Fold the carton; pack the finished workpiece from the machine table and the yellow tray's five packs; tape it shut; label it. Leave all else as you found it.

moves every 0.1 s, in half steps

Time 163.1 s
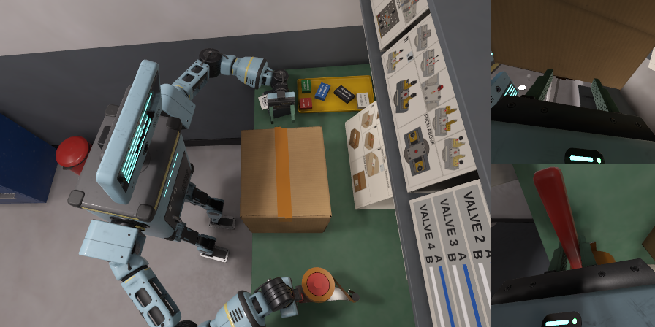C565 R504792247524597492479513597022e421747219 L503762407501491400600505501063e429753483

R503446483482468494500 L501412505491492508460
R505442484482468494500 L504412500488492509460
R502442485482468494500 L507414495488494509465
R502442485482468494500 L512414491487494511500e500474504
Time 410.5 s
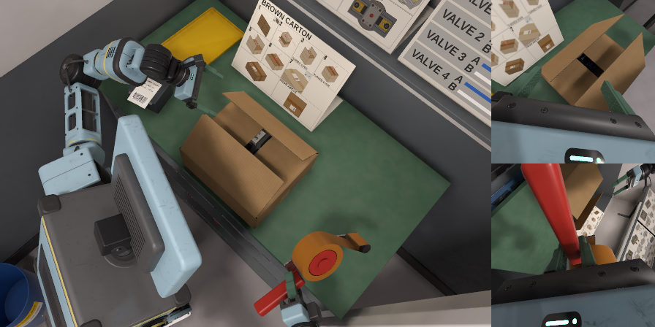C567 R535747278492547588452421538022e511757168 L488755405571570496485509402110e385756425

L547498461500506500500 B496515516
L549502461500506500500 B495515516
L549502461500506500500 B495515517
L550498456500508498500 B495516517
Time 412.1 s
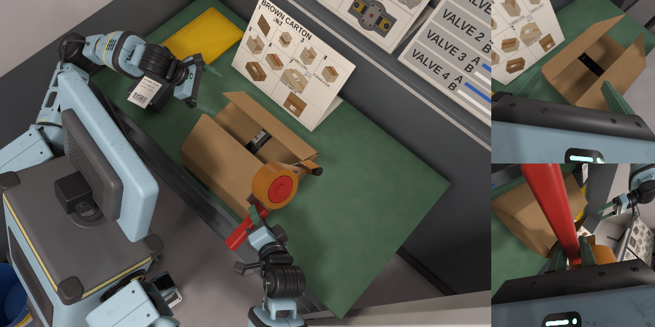C567 R513747319475547585445421528022e511757206 L487755406571571497486509401110e385749438

L530498477500504500500 B498509510
L524500478500504500500 B498508508
L520500481 B498507507
L515500486500502498500 B498505505
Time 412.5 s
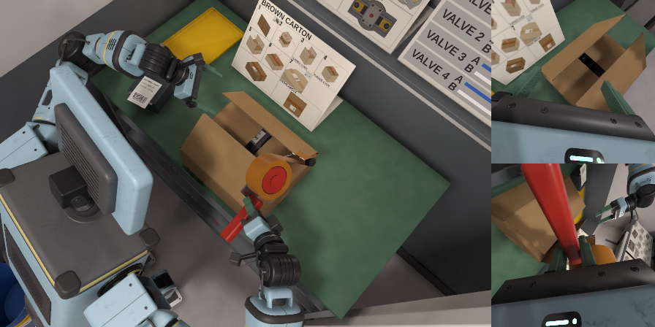C567 R510747324473547584445421526022e510757211 L487755406571571496486509401110e385748439

L512498489 B499504504
L507500494500502500500 B500502503
L505500495
L508500492 B500501500
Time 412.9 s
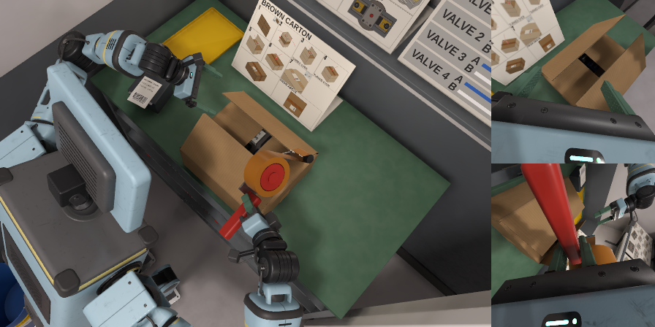C567 R510747326472547584445421526022e510757213 L488755406571570496486509401110e385749439

L510498490 B499502500
L507498492500502500500 B498503501
L507500494 B498505502
L512500491 B498506503
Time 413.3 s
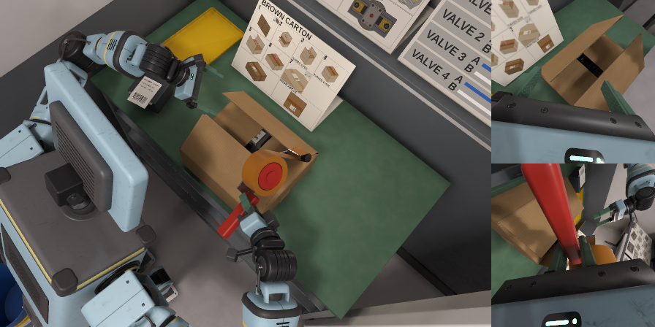C567 R508747327472547584444421526022e509757214 L488755405571570496485509402110e385748439

L516500488 B498507503
L519500486500502500500 B498509503
L521500483 B498510504
L523500483 B497511504
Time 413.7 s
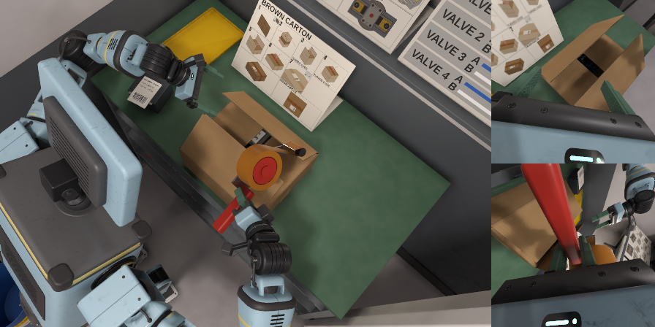C567 R504747331471547583444421525022e507757217 L488755405571571496485509401110e385748439

L526500480500502500500e526488488 B496512505
L527500476 B496513505
L530498477502502498500 B496513505
L532496477502502498500 B496514505
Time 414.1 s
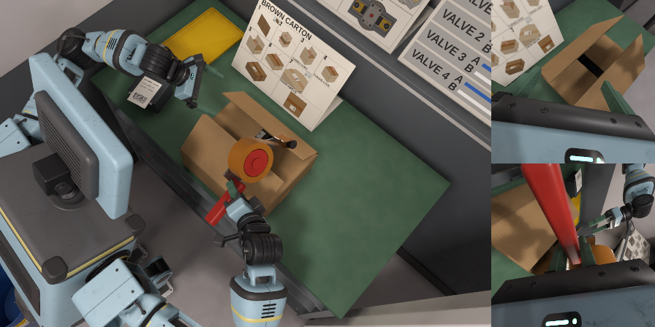C567 R499747335470547583444421524022e504758222 L488755405571570496485509402110e385746440

L533502474500502500500 B496515506
L533500474 B495515506
L533500474500502500500 B495515506
L535498472500504500500 B495516506
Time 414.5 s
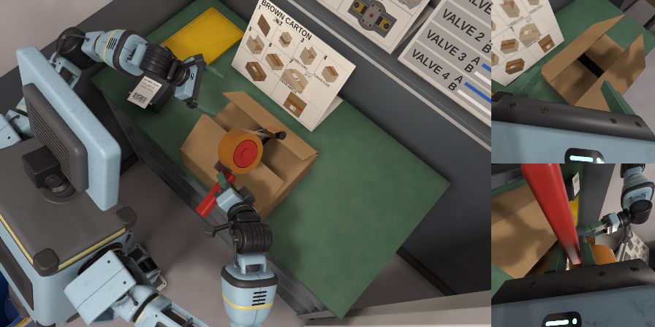C567 R493747341468547582443421523022e499758228 L488755405571570496485509402110e384745439

L537498472 B496516506
L535500474500502500500 B496516506
L535500474 B495516507
L535500472500502498500e530488477 B495516506
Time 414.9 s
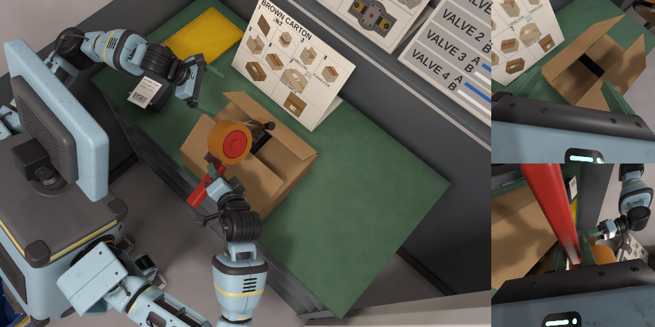C567 R486747348467547582443421522022e495758235 L488755406571571496486509401110e384745439

L533498472500504498500e528490478 B495516506
L531498475 B496515506
L532502477500502500500 B496514506
L532500477 B496513505
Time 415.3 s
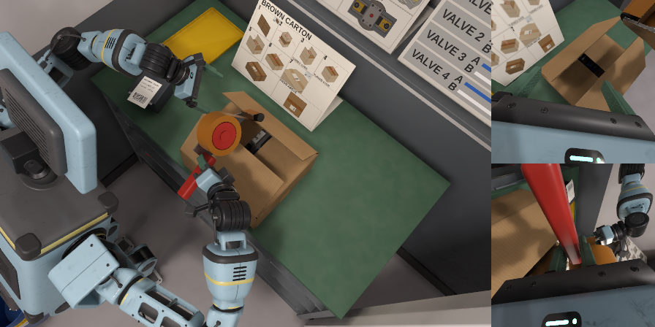C567 R479747353465547581443421521022e490757240 L488755406571570496485509401110e382743437

L528500478500502500500 B496512505
L526500478 B496512504
L525500482500502500500 B497511504
L521500485 B498510504
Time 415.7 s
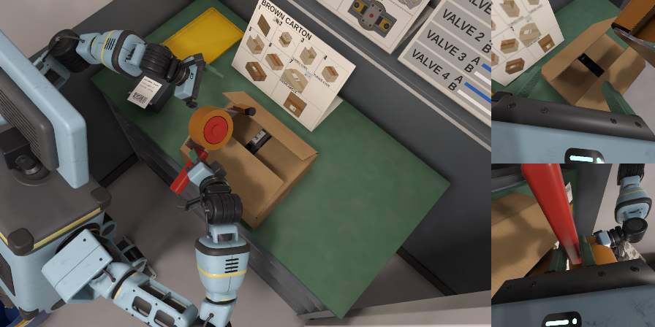C567 R474747357464547581442421520022e486757244 L488755406571571496485509401110e381743435

L519500486 B498508504
L516500488 B498507503
L512498489 B498506502
L508498492500502500500 B498505501
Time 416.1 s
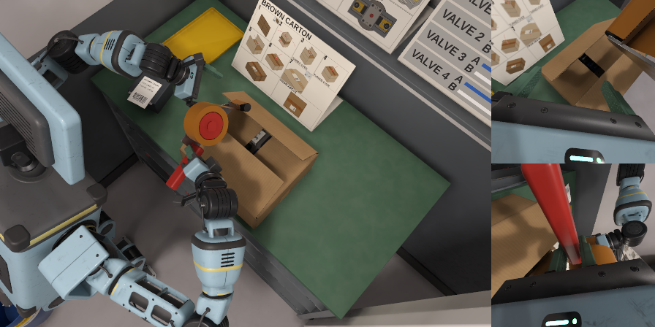C567 R471747359464547580442421520022e484757247 L488755406571571496486509401110e380743434

L507500494 B499503501
hold
hold
hold
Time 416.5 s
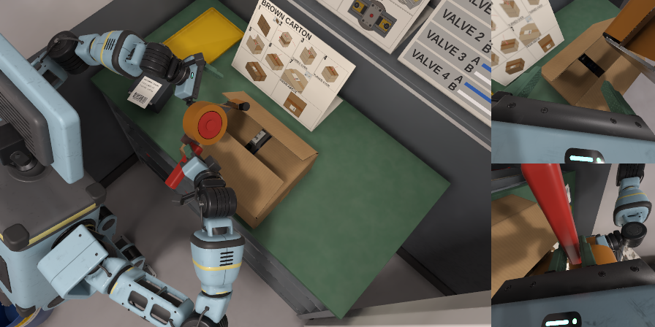C567 R471747360463547580442421520022e484757248 L488755406571571496485509402110e380743433

hold
hold
R506470507512502510500 L500502500
R511442514525502521500 L502504500500502502500
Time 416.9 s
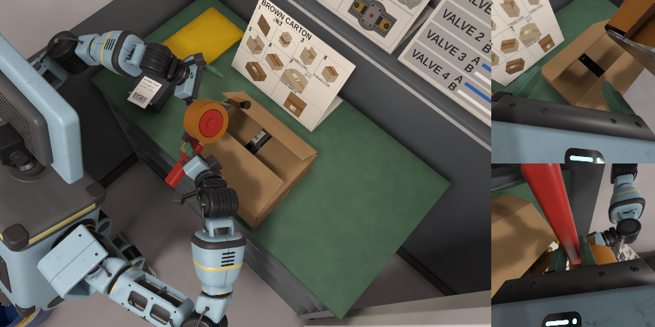C567 R472743361462540583446417516022e484757248 L488755406571571495485509402110e380743433

R514432517530502524500 L502504500501502504500
R516432519528504527500 L500504500499502504500
R516430517528504527500 L500502500
R518432515528504527500 L500504500500502502500
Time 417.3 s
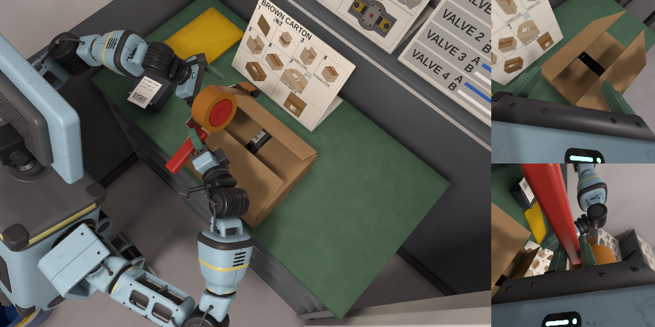C567 R475729365458515590465406499022e485758249 L488756406569572494483508402110e381743433

R521432512528504525500 L502504500500502502500
R523434511528504525500 L502504500501502504500
R528434508528506527500 L500504500499502504500
R534438505526506527500 L500502500
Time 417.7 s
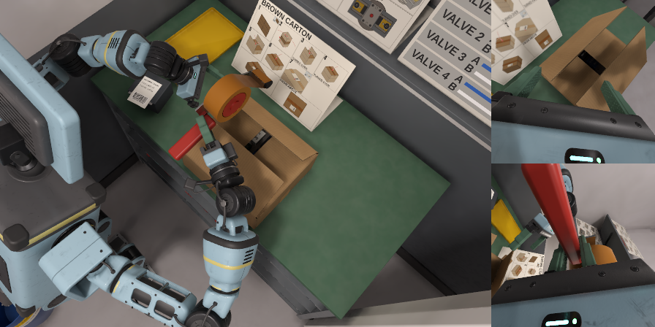C567 R480716367461491592481403483022e486760252 L488757406567574493482508402110e382743432

R539438500524508527500 L500504500500502502500
R540440497524508527500 L500504500500502502500
R546444494524508527500 L500504500500502502500
R550448493524508527500 L500502502500502502500
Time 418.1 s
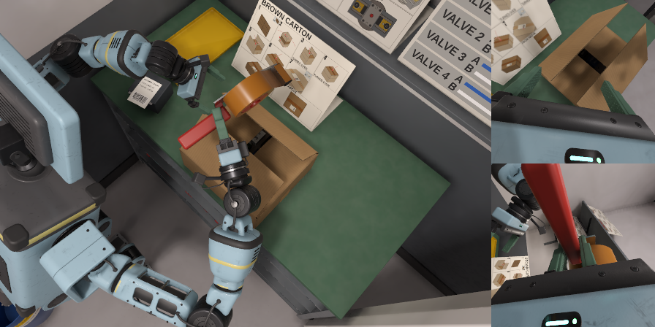C567 R489704366471468590501406467022e487762254 L488758406566575492480508402110e383743431

R553452490522510526500 L500502500498502502500
R559456487520510528500 L500502500498502502500
R562460484519510529500 L500502500501502504500
R566464482519510529500 L500502500501502504500
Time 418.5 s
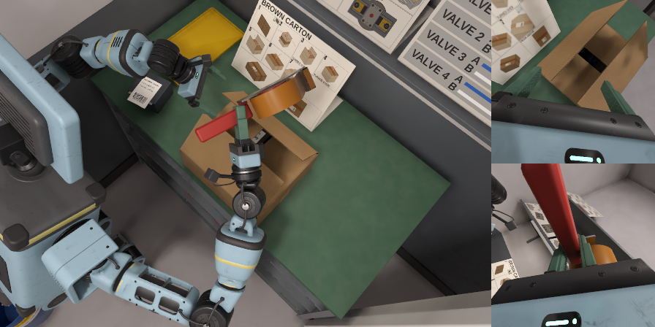C567 R503695364488450586518414453022e488765256 L489758406564576491479507403110e383743430

R565468480519510529500 L500502500500502502500
R567474479517512529500 L498504500500504502500
R571480476517512531500
R573486476515510532500 L500502500498502502500
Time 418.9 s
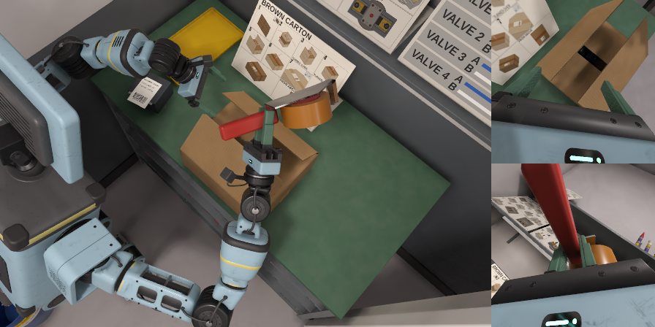C567 R518689359509439579532427440022e489769259 L489759406563577490476507403110e384744430

R576494475513510530500 L500502500498502502500
R576496471513510530500 L500502502
R574504472513510532500 L498502502500502502500
R572510472511510532500 L498502500500504502500
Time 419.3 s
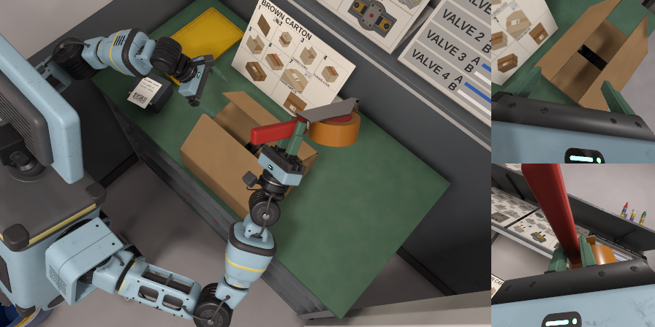C567 R534689353530438572544442431022e489771261 L489759406561578489475506403110e384744429

R574516472509508533500 L498502500498504502500
R571520470509508533500 L500504500
R569526471507508533500 L500502500500502502500
R567530471507506533500 L498502500500502502500
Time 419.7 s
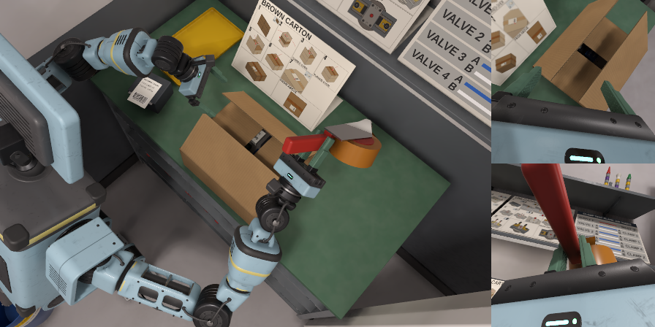C567 R550695347551445566553460425022e489772260 L489760406560579487473505404110e385744429

R565534470507504533500 L498500500498504502500
R562540472505504534500 L498502500
R560544473503504534500 L500502500500502502500
R556548474505502534500 L500502500500502502500
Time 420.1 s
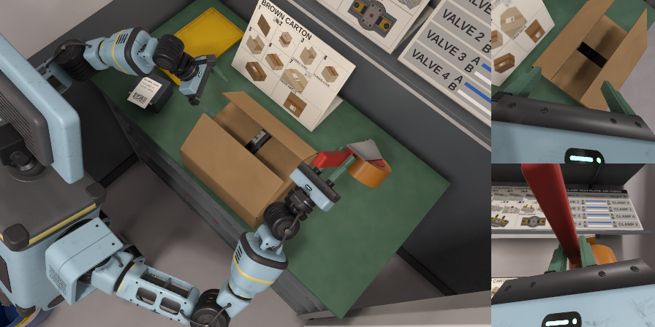C567 R564704341566458562559478422022e488770257 L489760407558580485471504405110e385744428

R551552472505502534500 L500502500500504502500
R548554475503500534500 L498502500
R544556476503498534500 L498502498498502500500
R540558475503498534500 L500502498498502500500
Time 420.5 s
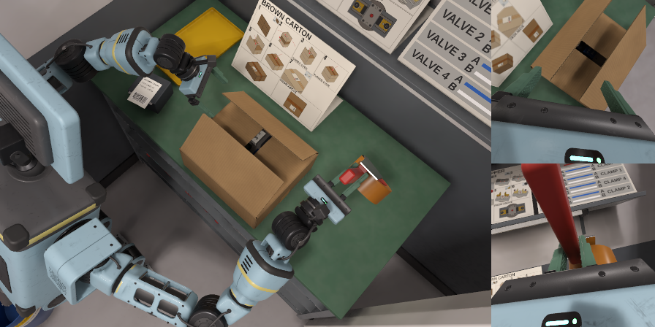C567 R576718335576479561563500422022e487767253 L488761406557580484468503405110e386744428

R534562478503496534500 L500504500498504502500
R530562479503494534500 L500504498
R526564480501494534500 L502504498500502502500
R520560481503492534500 L501502496500504502500
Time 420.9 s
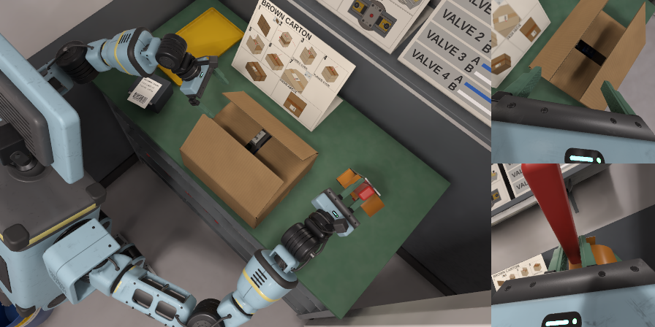C567 R582733330576499565564518425022e486765251 L489762406555581482466502406110e387745427

R515562484505490534500 L501502496
R509562486505488534500 L502504498498502500500
R503562485505488534500 L502506498498502500500
R499558486505486532500 L501504496498504500500
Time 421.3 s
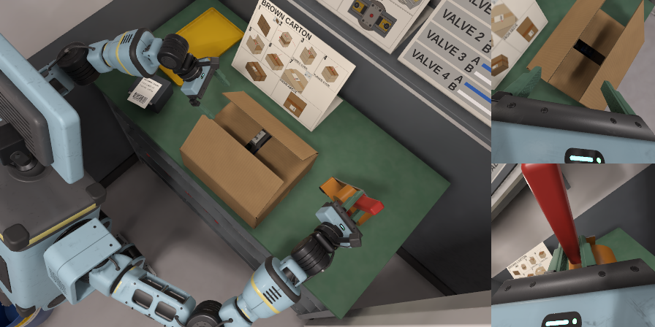C567 R584747327568516571563538432022e485766250 L489763405555581480464501407110e387745426

R495556489507484531500 L501504494
R492552490509482531500 L503504493500504502500
R490552490508482529500 L503504495
R487546488508484527500 L503504495498502502500
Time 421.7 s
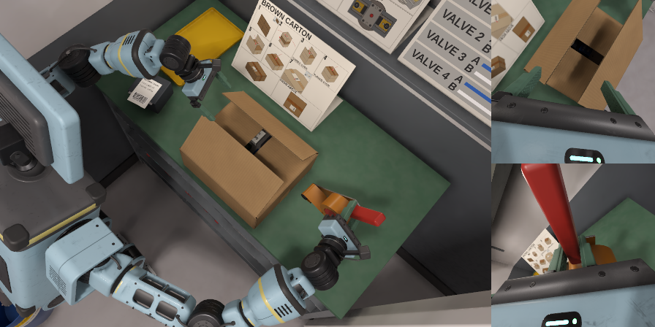C567 R582759324553526581560556443022e485768251 L490763404553582479462501408110e388746425

R490526494506490517500
R496506499 L500500498
hold
hold
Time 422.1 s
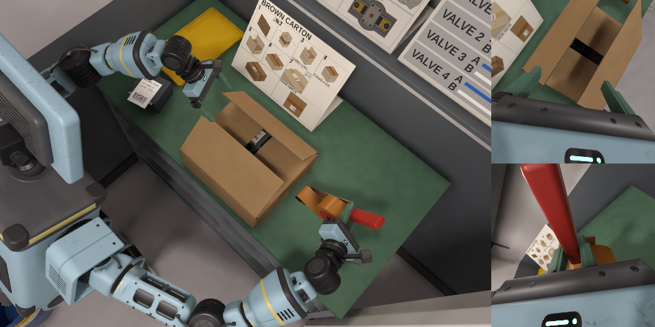C567 R581761324550527583559559445022e485769251 L490764404553582478461500408110e389746424

R502502498500500502500 L505526495
R503508497501500504500 L510552490
R504516499503500505500 L510566488
R502522500505500505500 L506564490e496530511
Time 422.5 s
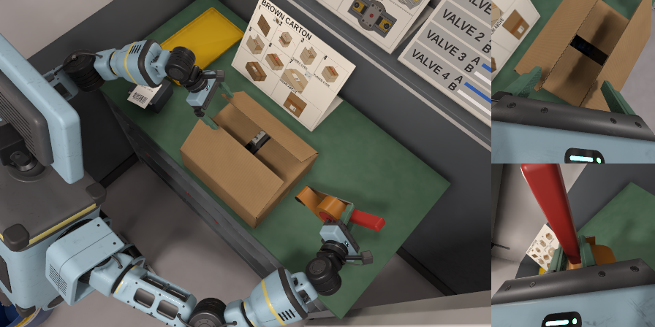C567 R582763324549528583558561446022e486769252 L492773402553582478461500408110e390751424

R498532500505500505500 L501566494
R495542503506500507500 L499566494
R495550503506500507500 L497566495500502500500
R495552503506500507500 L497560495
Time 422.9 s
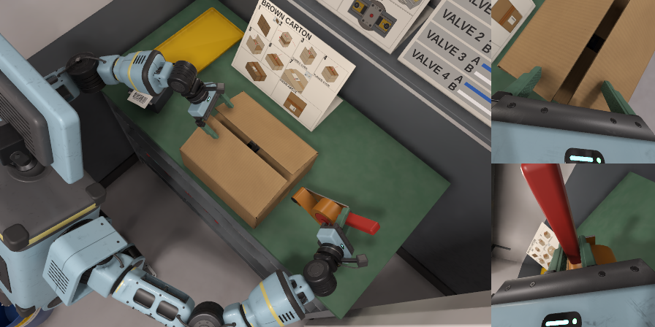C567 R581774324548526584554566448022e485772250 L492788401553582478461500408110e388758427

R497546503506500507500 L497552497
R497540503506500507500 L497546497
R497536503505500505500 L498542498
R497530503505500505500e497506497 L498536498
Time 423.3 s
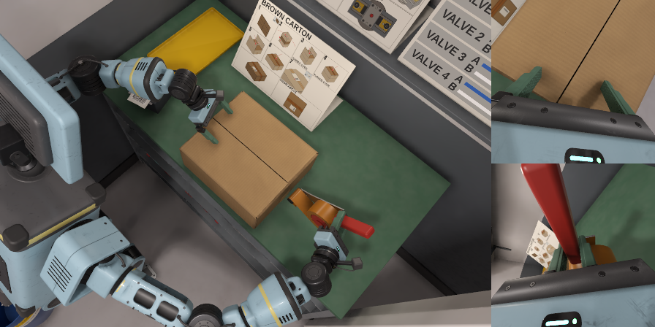C567 R580782325547525585552570451022e484775250 L491795400553582478461500408109e388764429

R498516502e500500498 L500524500
hold
R500500500 L500510500
hold
hold
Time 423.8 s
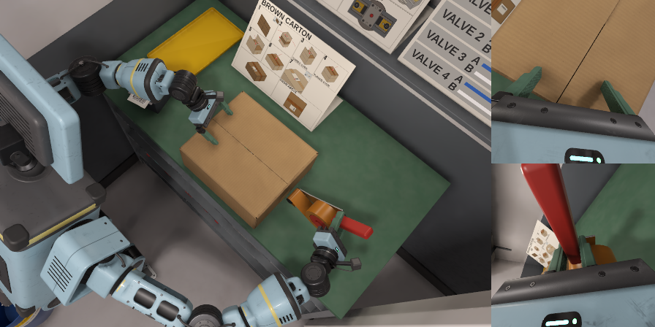C567 R580784325546525585551571451022e483775249 L491797400553581477461500408109e387765429

R495500505
R488500513
R487502515
R488502513
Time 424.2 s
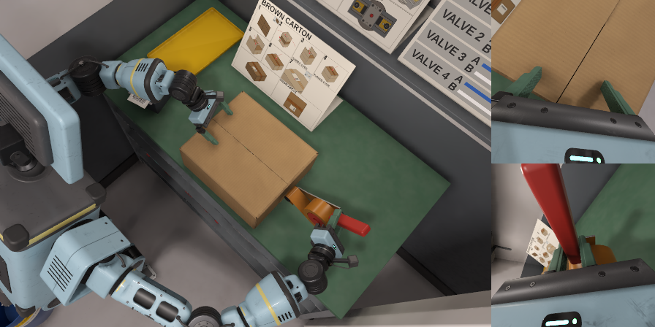C567 R578784327546525585551571451022e483775248 L491797400553581477461500408109e387765429

R488502513
R488502513
hold
R495500507
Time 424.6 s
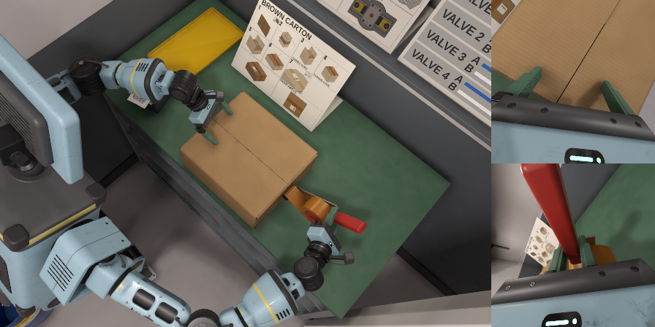C567 R576785329547525585552570450022e482775247 L491797400553582477461500408109e387765429

hold
hold
R495482507
R495466507
R495456505505498503500
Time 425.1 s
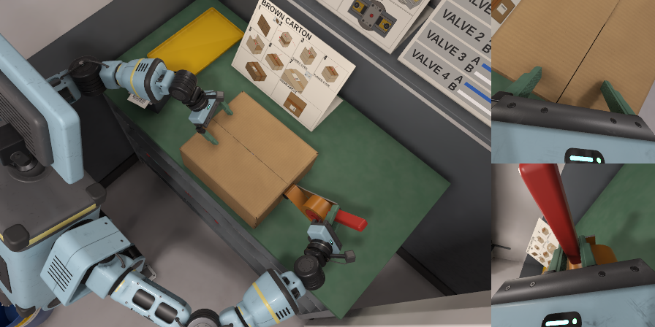C567 R576781329547526585552569450022e482774247 L491797400553582477461499408109e387765429

R495456507502498502500
R494454510500500500500
R488452513497500497500
R485450516494498493500
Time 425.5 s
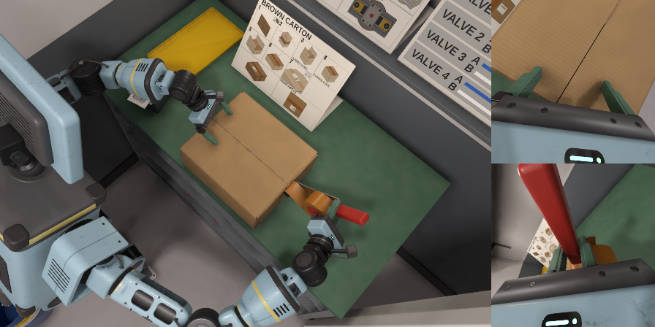C567 R575772330548527584555565448022e483771247 L491797400553582477461499408109e387765429

R482450520492498490500
R478454523489500486500
R476458524486500483500
R473462524484500483500
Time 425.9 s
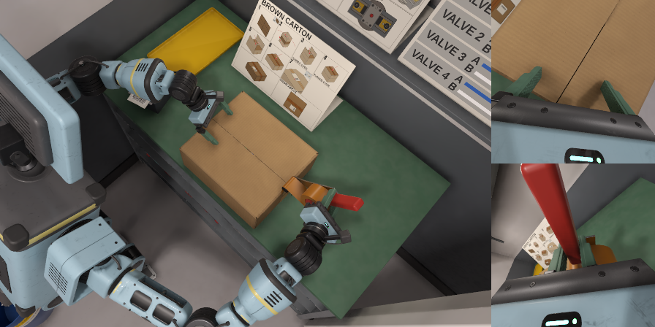C567 R570762335550530581562553442022e483768247 L491797400553581477461499408109e387765429

R471468527484500483500
R471474527486500483500
R473480526486500483500
R475484526486498485500
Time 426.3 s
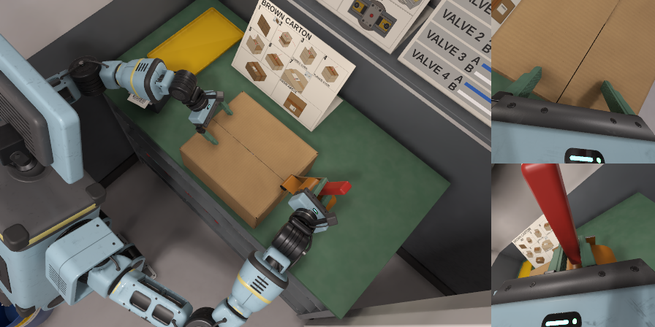C567 R564757341555532577568537436022e483767247 L491797400553581477461499408109e387765429

R475486526487498486500
R475490524489500488500
R476492524489500488500
R476492522489500488500
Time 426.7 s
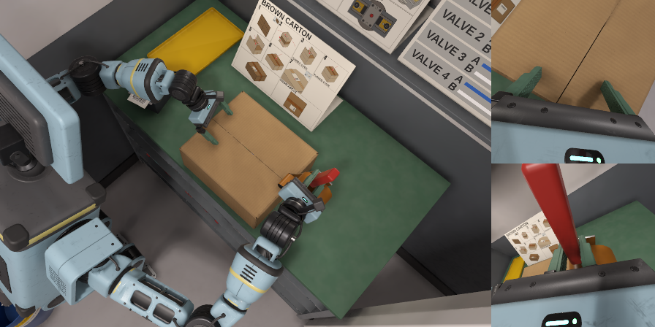C567 R559755346558534574571525434022e484766248 L491797400553581477461499408109e387765429

R478494521489500488500e503494505
R486498513492500492500
R497502505
hold
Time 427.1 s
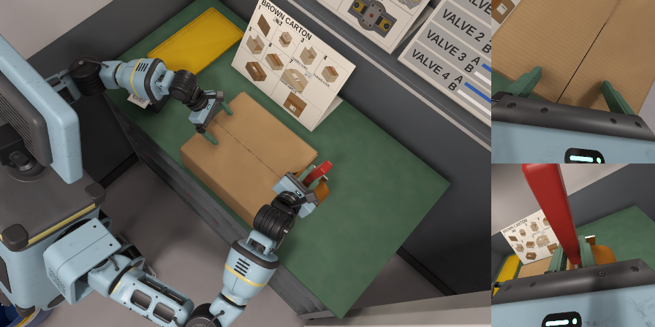C567 R556754348559534573572519433022e484766249 L491797400553581477461499408109e387765429

hold
R485502518492500493500
R466498534487500486500
R458498542484500485500
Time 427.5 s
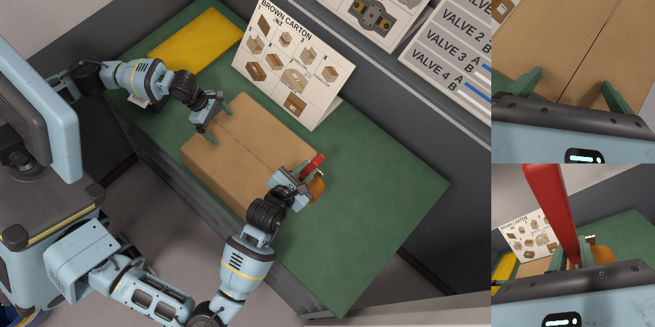C567 R553753351561534572572513432022e485766250 L491797400553581477461499408109e387765429

R460500541484498485500
R458502542485498487500
R454504545487500488500
R453506549488500490500
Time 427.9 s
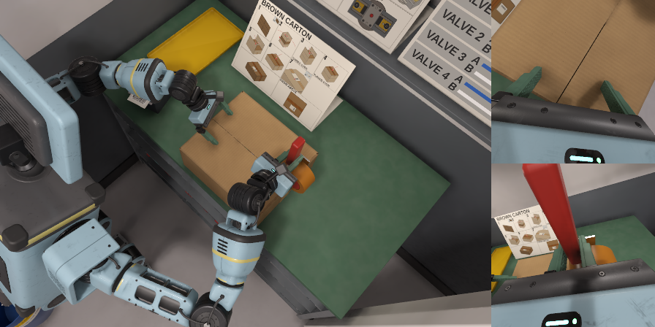C567 R543752359564534569573500432022e488767256 L491797400553581477461499408109e387765429

R452508551490500490500
R452508551490500492500e515502542
R450510552490498494500
R450510552492498493500
